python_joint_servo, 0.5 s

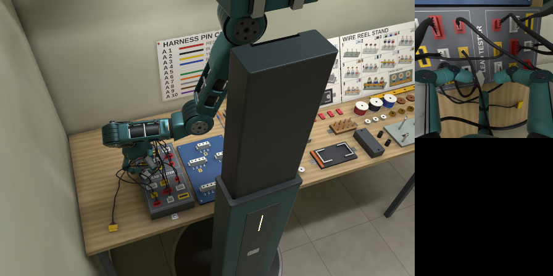R joints -77 13 76 -30 -114 -79, 170 276 869, -22 -18 -96, -80 59 7, 38, tips 0 -29 136, 23 13 135, -23 13 135. Torso joints 828. Base. Camera -631 385 1924, 61 -26 -75, -38 -93 2
arm.servo_j([-1.343, 0.221, 1.325, -0.525, -1.992, -1.381])
arm.gripper.move(0.038)
arm.move_thumb(0.000, -0.029, 0.136)
arm.move_index(0.023, 0.013, 0.135)
arm.move_middle(-0.023, 0.013, 0.135)
torso.move(0.828)
base.move(0.000, 0.000, 0.000)

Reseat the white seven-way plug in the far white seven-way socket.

arm.servo_j([-1.342, 0.349, 1.063, -0.486, -2.013, -1.325])
arm.gripper.move(0.046)
arm.move_thumb(0.000, -0.030, 0.137)
arm.move_index(0.028, 0.016, 0.137)
arm.move_middle(-0.026, 0.015, 0.137)
